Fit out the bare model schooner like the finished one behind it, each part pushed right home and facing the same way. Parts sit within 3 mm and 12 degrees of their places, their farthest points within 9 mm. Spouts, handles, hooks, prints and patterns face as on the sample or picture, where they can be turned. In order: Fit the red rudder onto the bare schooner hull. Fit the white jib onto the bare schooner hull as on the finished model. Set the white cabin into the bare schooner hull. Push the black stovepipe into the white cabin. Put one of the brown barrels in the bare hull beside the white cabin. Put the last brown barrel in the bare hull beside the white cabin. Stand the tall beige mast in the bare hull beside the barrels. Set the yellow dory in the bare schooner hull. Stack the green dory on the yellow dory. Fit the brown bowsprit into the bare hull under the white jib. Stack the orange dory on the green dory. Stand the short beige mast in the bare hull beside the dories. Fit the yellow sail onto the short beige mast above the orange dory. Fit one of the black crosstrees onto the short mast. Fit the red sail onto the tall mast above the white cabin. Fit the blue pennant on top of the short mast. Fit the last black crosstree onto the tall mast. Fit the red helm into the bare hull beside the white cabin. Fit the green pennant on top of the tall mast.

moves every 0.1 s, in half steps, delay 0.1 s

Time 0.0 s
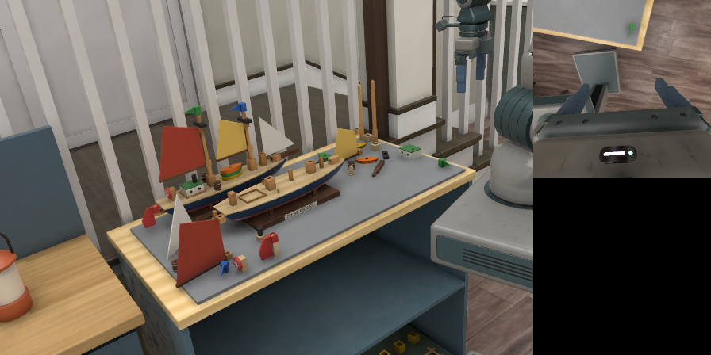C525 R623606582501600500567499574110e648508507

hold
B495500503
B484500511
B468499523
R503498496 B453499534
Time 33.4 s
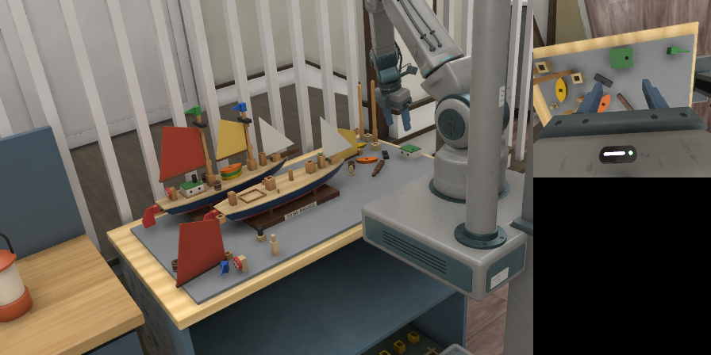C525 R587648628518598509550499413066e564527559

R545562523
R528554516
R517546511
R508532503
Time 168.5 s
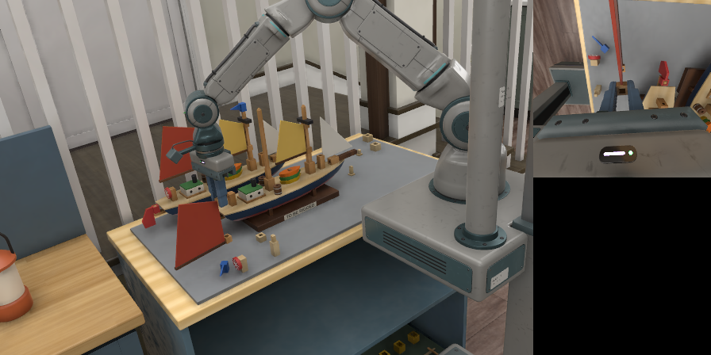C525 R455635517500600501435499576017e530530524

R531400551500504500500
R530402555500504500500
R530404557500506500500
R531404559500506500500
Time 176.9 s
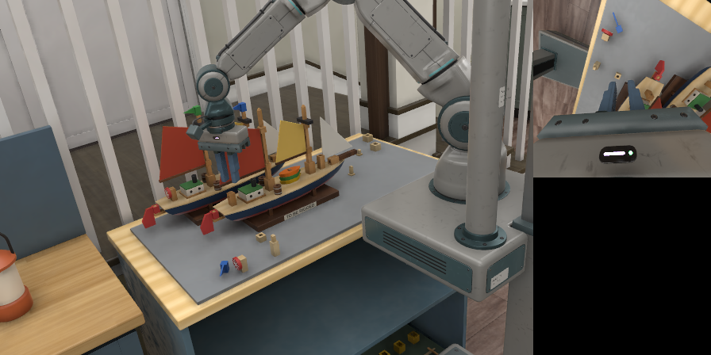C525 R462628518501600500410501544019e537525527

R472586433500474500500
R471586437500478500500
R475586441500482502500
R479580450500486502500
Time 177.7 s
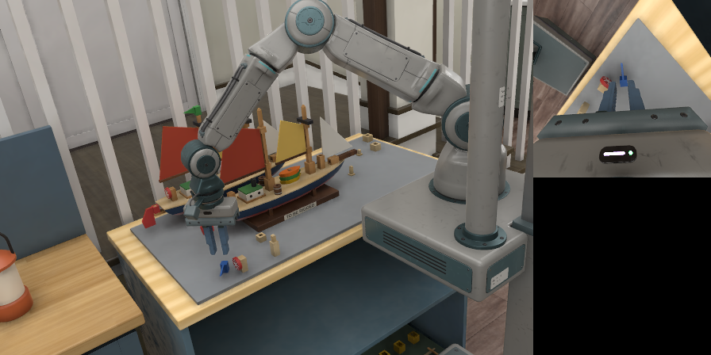C525 R453660496501600501402501518019e516545519

R500522498
hold
hold
hold
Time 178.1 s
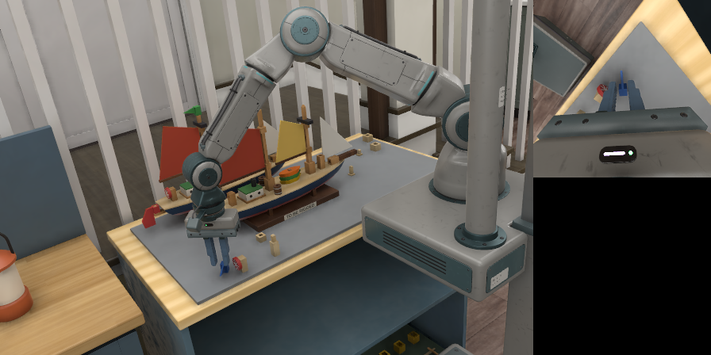C525 R452665495500600500401500517019e514548519

hold
R500504502
R500510502
R500520502
R500526500
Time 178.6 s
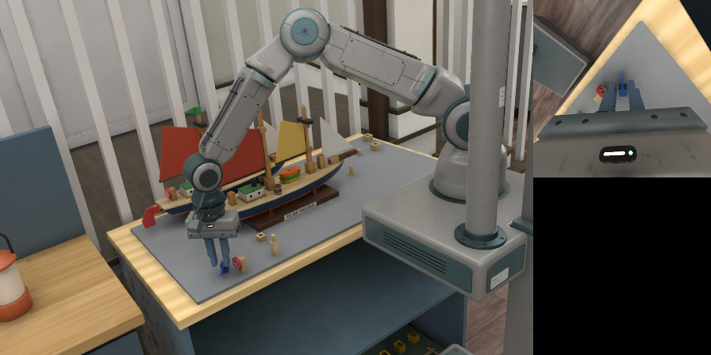C525 R452667495500600500401500517019e514549519

R500530500
R500530500
R500522500
R502512498
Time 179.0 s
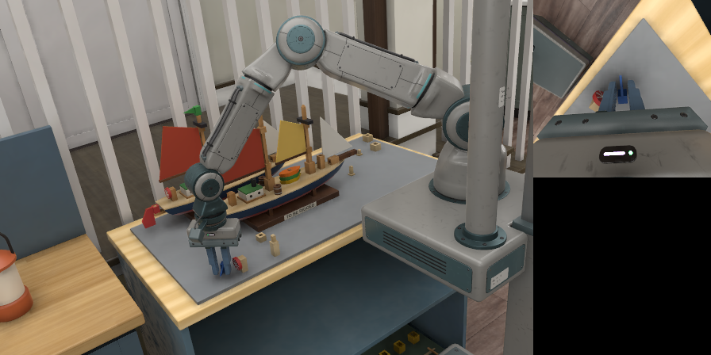C525 R452672496500600500401500517019e512552519

hold
R500500500
hold
R500500500500500500482
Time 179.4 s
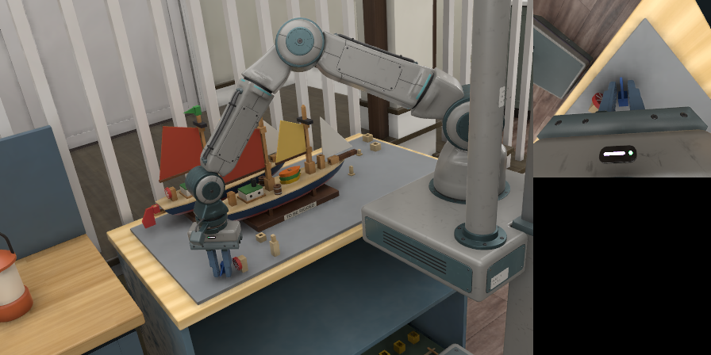C525 R452673495500600500401500517019e511553518

hold
hold
hold
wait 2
R500490500
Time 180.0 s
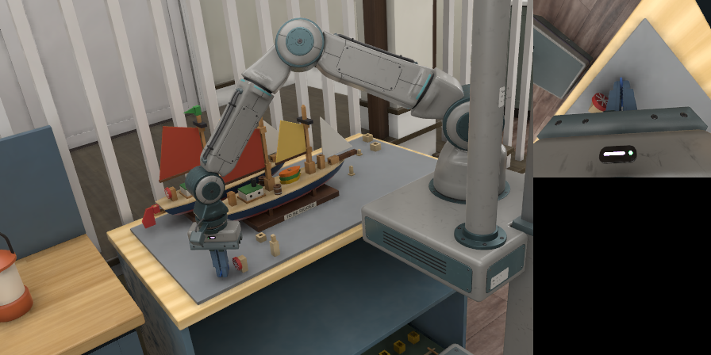C525 R452673495500600500401500517003e511553518

R502476502
R503454507500504500500
R510436514500506500500
R518416527500508500500
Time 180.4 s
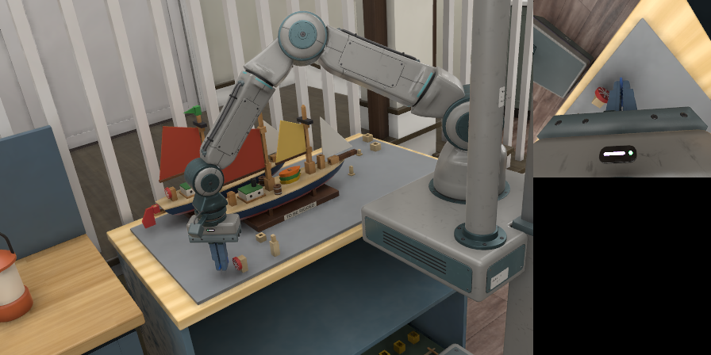C525 R452667496500600500402500518003e513550519

R526408542500510498500
R534408554498514498500
R539414561498516498500
R542418567500518500500
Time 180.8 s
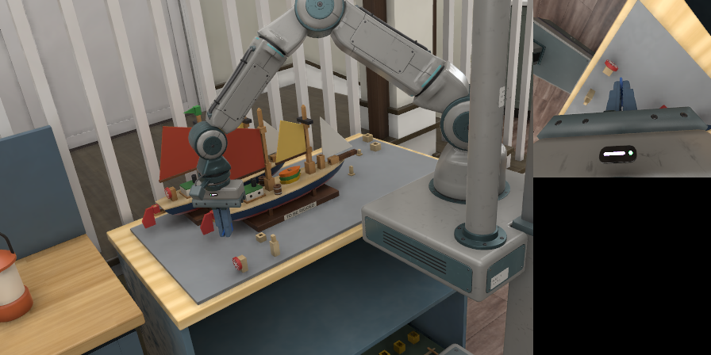C525 R458649505500600500403500526003e523537523

R544422569500520500500
R546426572500524500500
R547430574500526498500
R549432576500528498500
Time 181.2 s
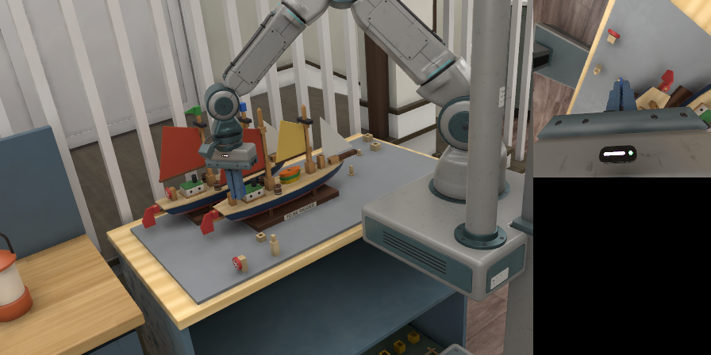C525 R467634519500600500408500540003e537525528

R549434578500528500500
R550436581500528500500
R550438581500530498500
R552442581500530498500
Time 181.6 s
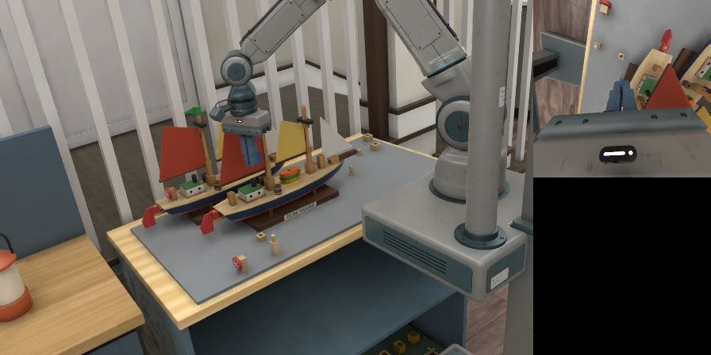C525 R477620535500600500418500557003e551517529

R552444583500528500500
R554446585500526500500
R554448585500524498500
R554452585500522498500
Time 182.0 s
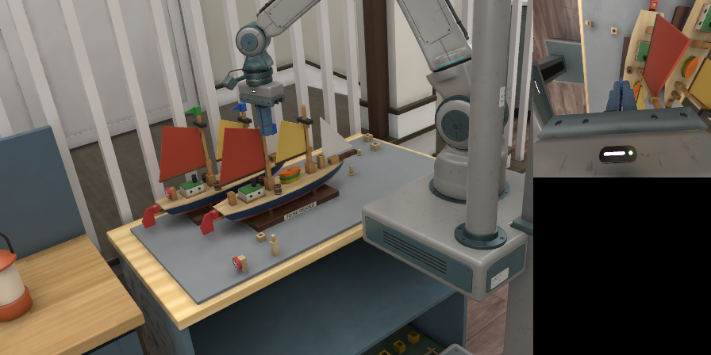C525 R488609551500600500431500572003e562512529

R555456587500520500500
R555460587502516500500
R555466587502514500500
R551476579500510498500
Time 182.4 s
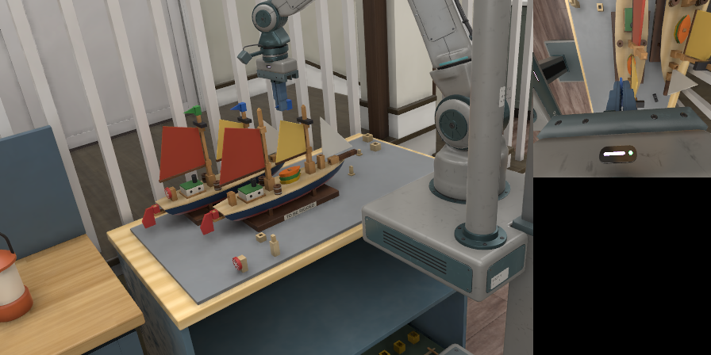C525 R499600569500600500441500581003e569509529

R544488569500508500500
R532508554500506500500
R521522536500506500500
R509524518
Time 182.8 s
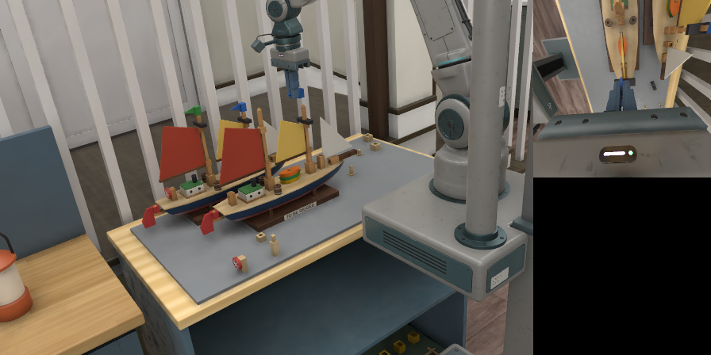C525 R507599582500600500445500584003e573509532

R503518507
R502510500
hold
hold
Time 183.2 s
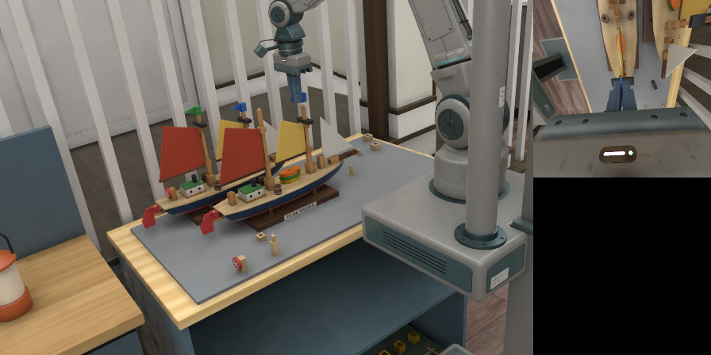C525 R508603583501600500446500584003e572510534

hold
R498506498
R498512498502498500500
R500518500
R502518500
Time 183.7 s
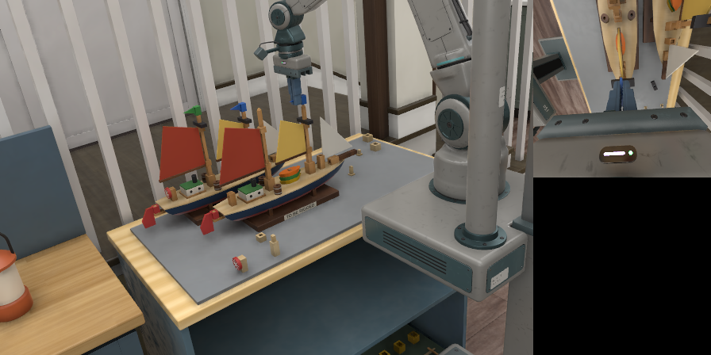C525 R508604583501600501446500584003e572510534

R500518500
R500516500
R500512500
hold
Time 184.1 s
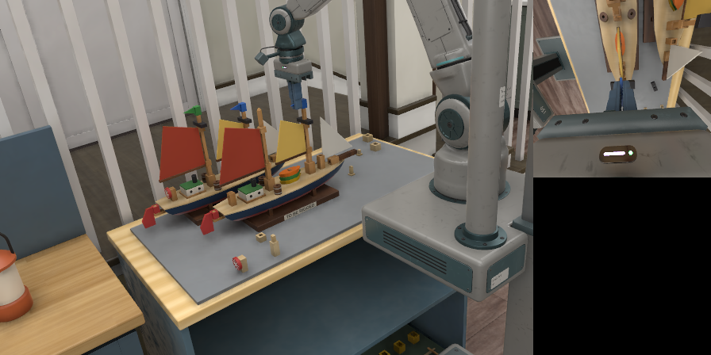C525 R508607583501600501446499584003e571511535

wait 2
R500508500
R502512500
R502518500
R502520500
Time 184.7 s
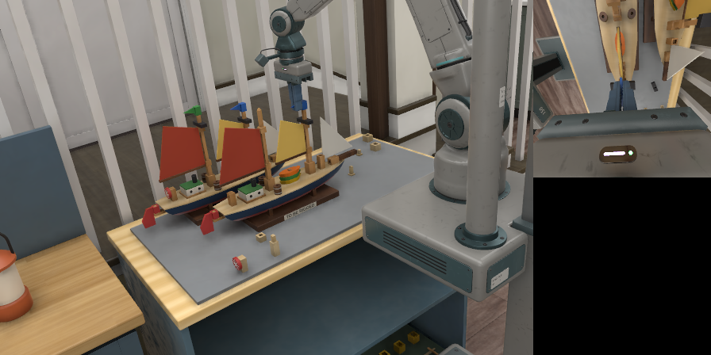C525 R508608583501600501446499584003e571511535

R500516500
hold
hold
R500506500498500502500
R500500500498500502511
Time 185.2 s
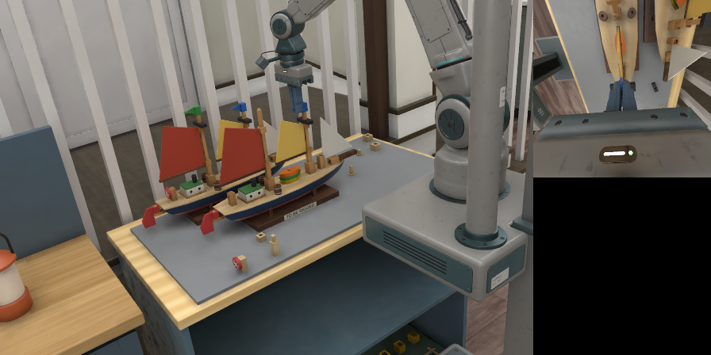C525 R508610583501600501446499584003e570511535

hold
hold
R500498500
hold
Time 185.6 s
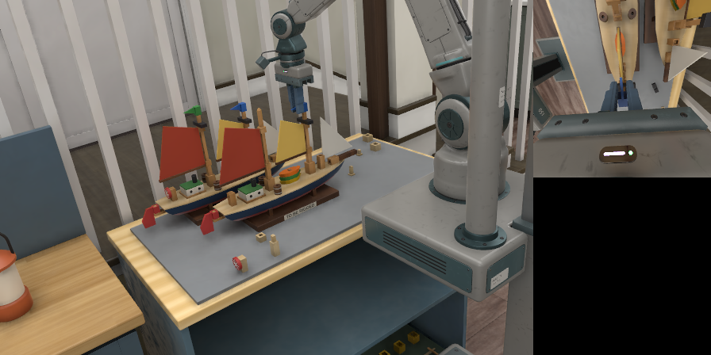C525 R508609583500600501446500584014e571511535

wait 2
R500490500
R500476500
R500454500500502500500
R501440506500504500500
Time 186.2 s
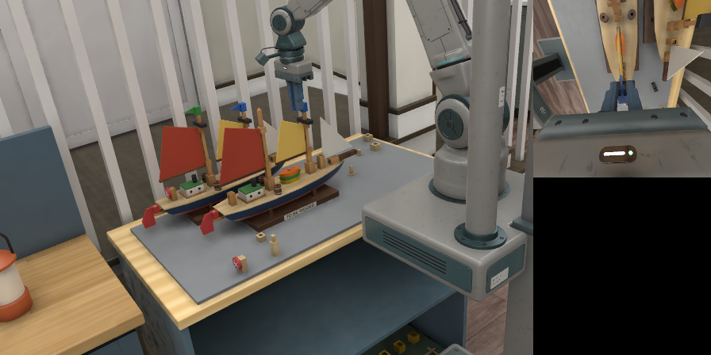C525 R508606583500600500446500584014e571511535

R508444526500508502500
R514464551502512502500
R523496576502518502500
R525524591502524502540
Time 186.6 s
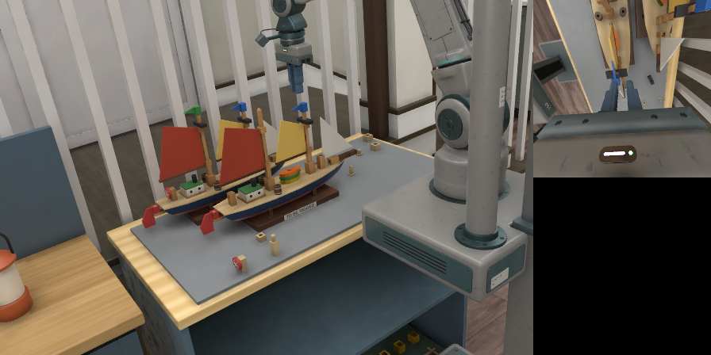C525 R509597590499600501451498587014e573510533

R526548595501530504540
R525558589503536507536
R523562576503538507500
R518560568503538509500
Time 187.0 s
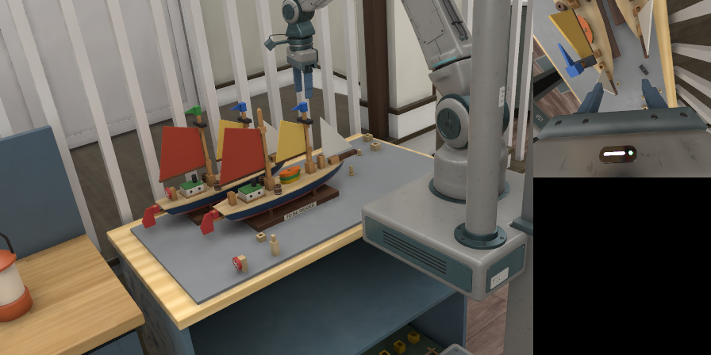C525 R515606608496600503472496596065e572515544

R515560559503538509500
R514560553503540509500
R511562546501540506500
R509564544501538508500
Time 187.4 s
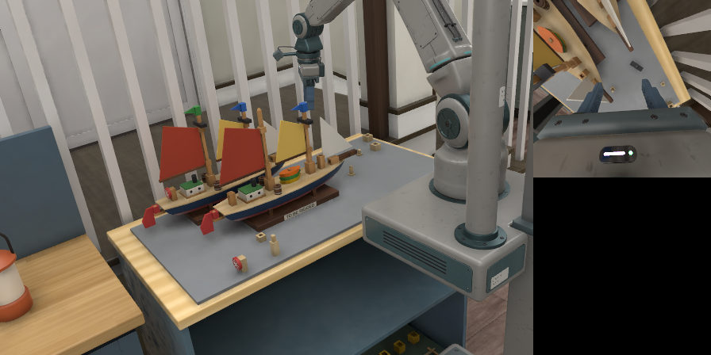C525 R518618620492599506499494600065e570520552

R510568542501538508500
R512572538501538508500
R510580538501538508500
R509588536498538510500
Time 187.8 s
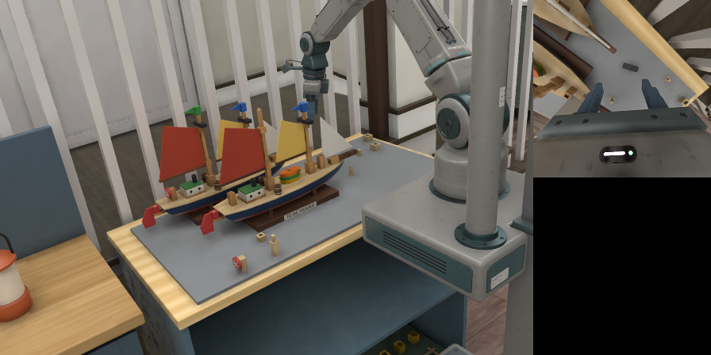C525 R520633628488599508526495596065e568526559

R507598533498536510500
R506602527499532508500
R505598519501526506500
R504588513499520506500
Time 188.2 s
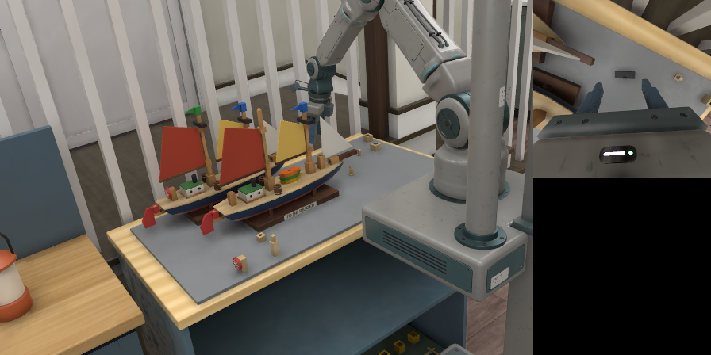C525 R521653634485598510548498588065e565537569

R503570507499514504500
R501556504500510502500
R500536500
R500524500
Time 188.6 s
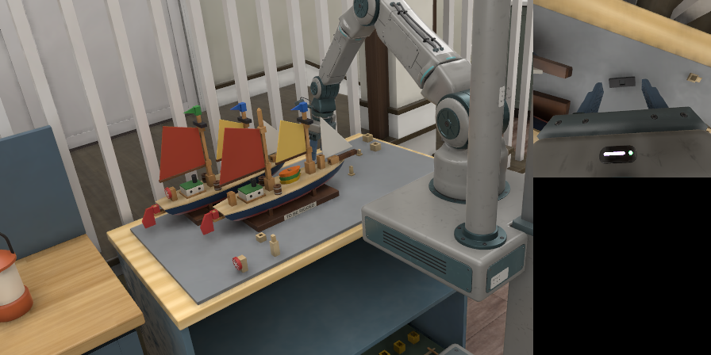C525 R521666635483598512556500583065e562545574

hold
R500504500
hold
hold
R500504500500500502500
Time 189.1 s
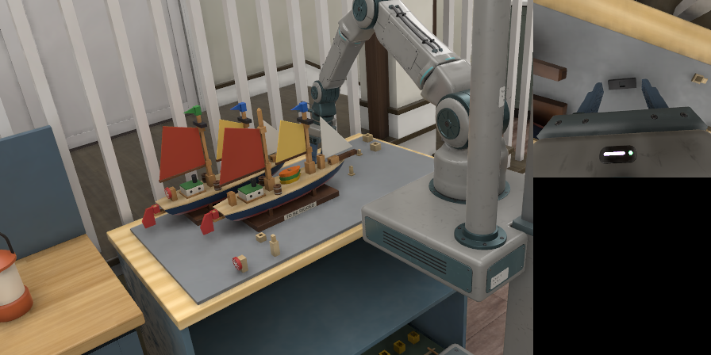C525 R521668635483598512556500583065e562547576

R500508498
R500518498
R500526500
R500524500
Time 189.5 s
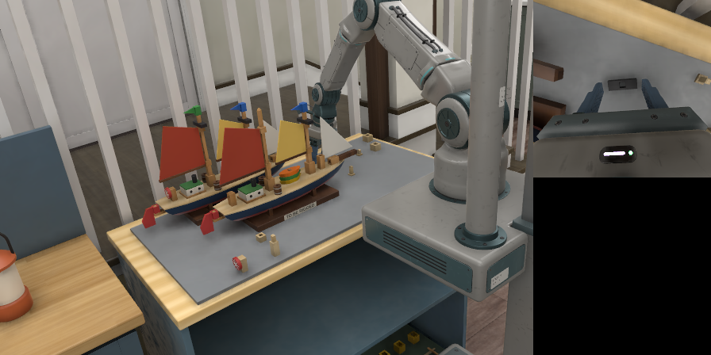C525 R521671635483598512556500583065e562548576

R500512502
R500504500
hold
R500500500500500500460
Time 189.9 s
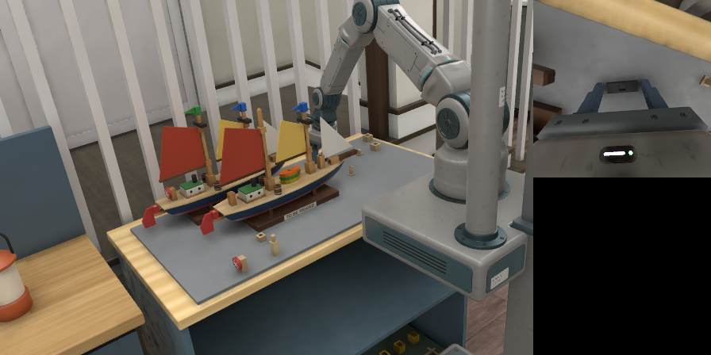C525 R521673635483598512556500583065e562550578

R500498500500500500460
R500498500500500500460
R500500500500500500490
R500500500500500500490
R500500500500500500490
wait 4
R500488500
R500474500
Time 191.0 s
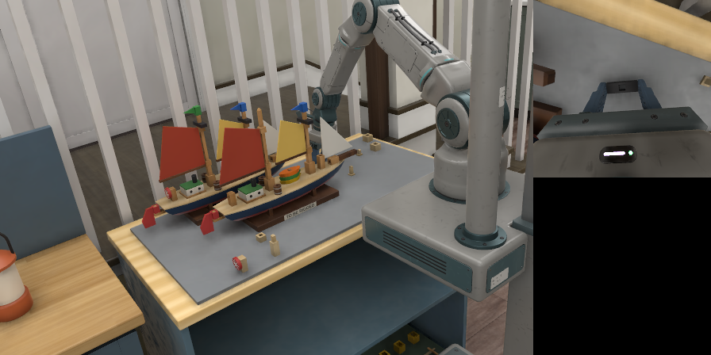C525 R521673635483598512556500583052e562550578

R500448500
R499426496500498500500
R494404487500490500500
R488394476500484498500
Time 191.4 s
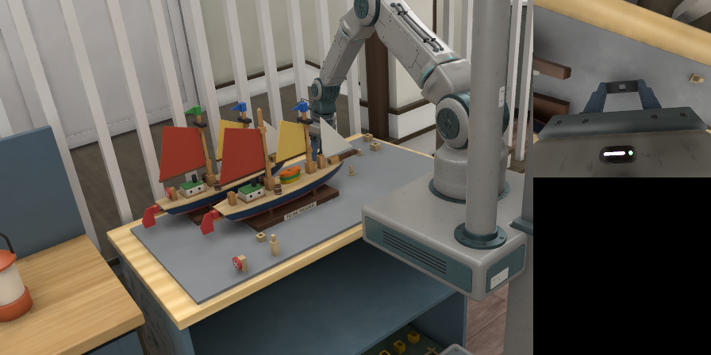C525 R521664635482598512556500583052e563544574

R481392465498478498500
R473396451498474498500
R468402443498470498500
R465406438499466496500
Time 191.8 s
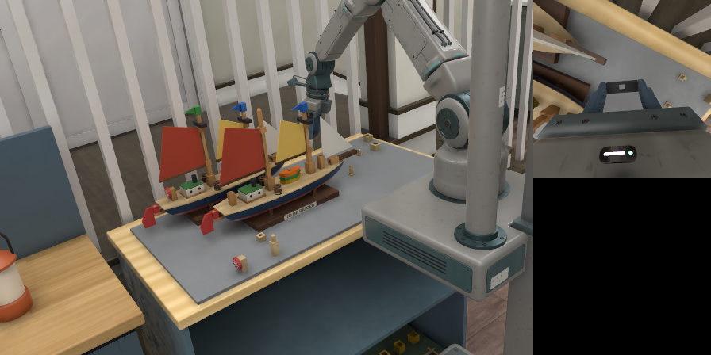C525 R518643629482598509544500590052e566532565

R463414436499462496500
R463422436498458498500
R467430438498458500500
R467436440498460500500
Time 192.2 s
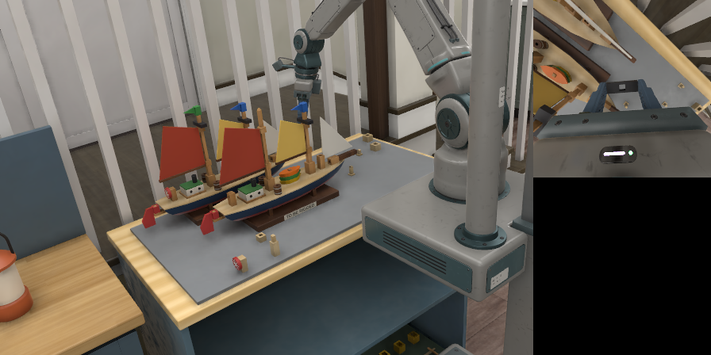C525 R511625616483598504519499598052e568522554

R467440440498460500500
R465440438498460500500
R464440434500460500500
R460438429500460502500
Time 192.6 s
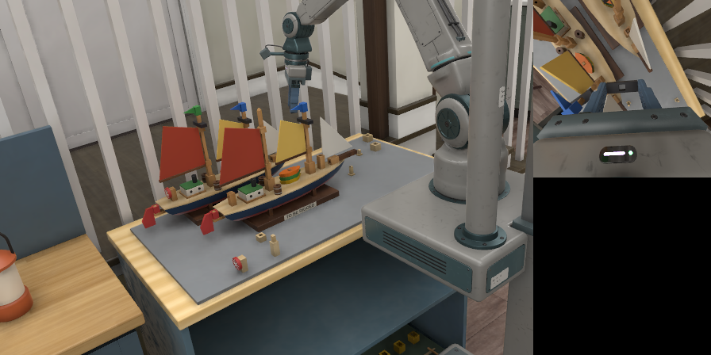C525 R504613604483598498491500600052e570517548

R457436423500460502500
R454436418498462502500
R451438414498466502500
R449446411497470504500
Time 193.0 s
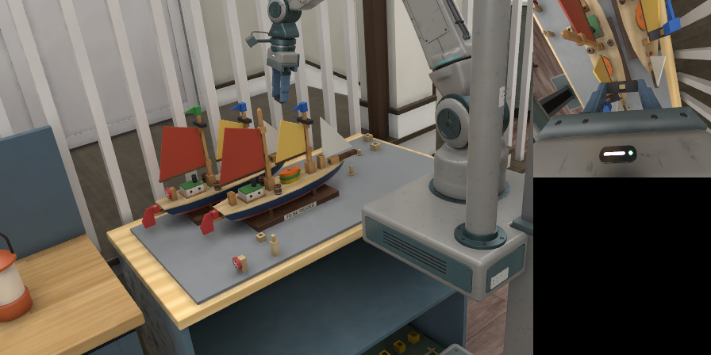C525 R495600588483598494464500593052e571513541

R452458416499476504500
R459472425500482502500
R468496443500488502500
R477518462498492502500
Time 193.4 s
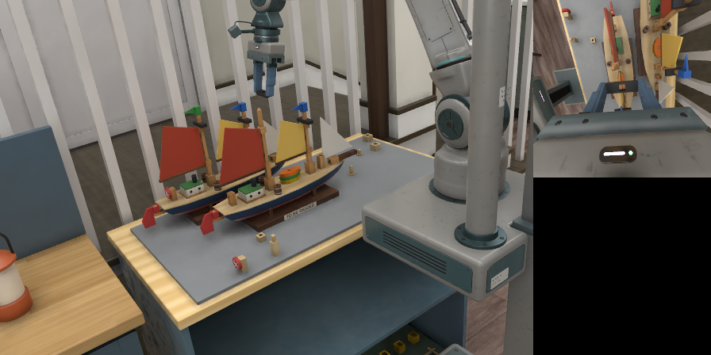C525 R486591572482598490448500586052e570511535

R489526482
R495520493500498500500
R498510498
hold
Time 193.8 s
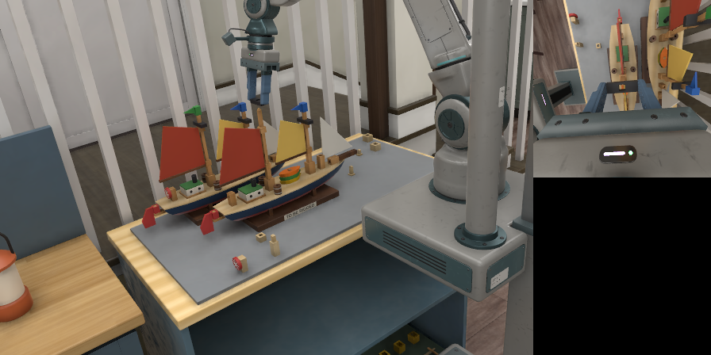C525 R483594566482598489445500584052e568511535

hold
hold
R502504502
R502508502
R500508502
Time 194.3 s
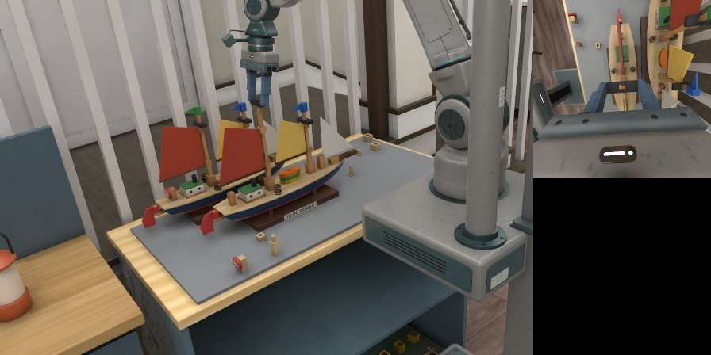C525 R483595566482598489445499584052e568512535

R500508500
R500510500
R500516500
R500518500
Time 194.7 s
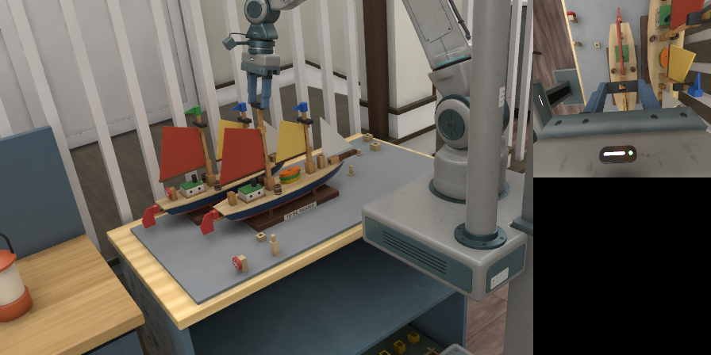C525 R483597566482598489445499584052e568512535

R500518500
R502512500
hold
hold
